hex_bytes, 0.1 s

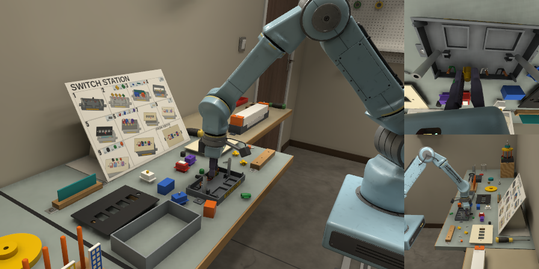R 50 399 781, 0 100 0, -27 0 -96, 13. Camera 437, 2 34 94, 100 -5 0

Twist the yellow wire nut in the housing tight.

7F07F5800801803A7CDA5
